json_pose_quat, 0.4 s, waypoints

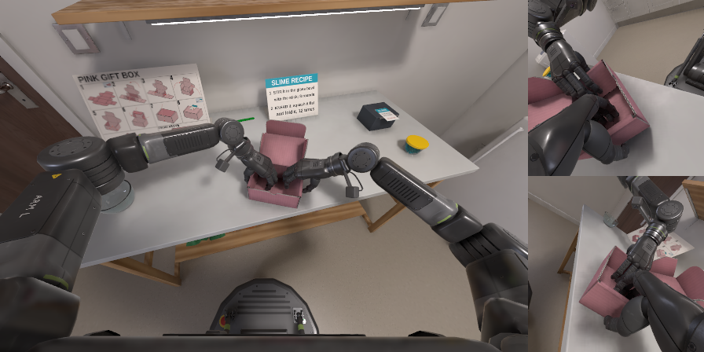R 443 -112 836, 6 20 -98, 23 95 20, 46, tips 15 20 125, 21 81 125, 4 82 125, -13 78 122, -28 72 109. L 468 20 821, 2 10 -99, 22 97 10, 52, tips 15 -13 124, 21 -81 125, 4 -80 125, -13 -81 121, -27 -83 109. Base. Head 0 48. Camera 107 0 1331, 61 0 -79, 0 -100 0
{"right": {"position": [0.443, -0.112, 0.836], "rotation": [0.017, 0.118, 0.988, 0.101], "gripper": 0.046, "thumb": [0.015, 0.020, 0.125], "index": [0.021, 0.081, 0.125], "middle": [0.004, 0.082, 0.125], "ring": [-0.013, 0.078, 0.122], "little": [-0.028, 0.072, 0.109]}, "left": {"position": [0.468, 0.020, 0.821], "rotation": [0.006, 0.114, 0.992, 0.051], "gripper": 0.052, "thumb": [0.015, -0.013, 0.124], "index": [0.021, -0.081, 0.125], "middle": [0.004, -0.080, 0.125], "ring": [-0.013, -0.081, 0.121], "little": [-0.027, -0.083, 0.109]}, "base": [0.000, 0.000, 0.000], "head": [0.002, 0.830]}

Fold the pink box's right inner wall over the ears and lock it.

{"right": {"position": [0.443, -0.116, 0.830], "rotation": [0.004, 0.119, 0.992, 0.036], "gripper": 0.040, "thumb": [0.015, 0.027, 0.125], "ring": [-0.013, 0.077, 0.122], "little": [-0.027, 0.072, 0.109]}, "left": {"position": [0.467, 0.024, 0.807], "rotation": [0.005, 0.114, 0.991, 0.068], "gripper": 0.057, "index": [0.020, -0.090, 0.126], "middle": [0.004, -0.080, 0.126]}, "head": [0.004, 0.832]}
